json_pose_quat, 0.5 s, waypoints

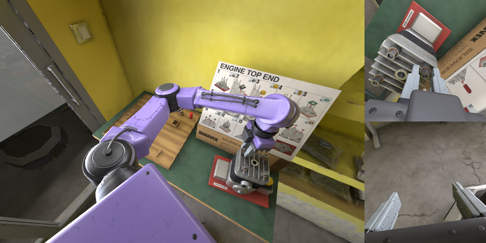R -101 -287 486, -82 0 -57, 0 100 0, 94. L 449 72 1030, 1 0 -100, 63 77 0, 23. Base. Head 48 50. Camera 102 57 1488, 43 47 -77, 74 -68 0
{"right": {"position": [-0.101, -0.287, 0.486], "rotation": [0.463, 0.001, -0.886, 0.000], "gripper": 0.094}, "left": {"position": [0.449, 0.072, 1.030], "rotation": [0.002, 0.337, 0.941, 0.001], "gripper": 0.023}, "base": [0.000, 0.000, 0.000], "head": [0.829, 0.872]}

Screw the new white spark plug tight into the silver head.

{"right": {"position": [-0.100, -0.287, 0.486]}, "left": {"position": [0.449, 0.079, 1.050], "rotation": [-0.002, 0.337, 0.941, 0.002]}}
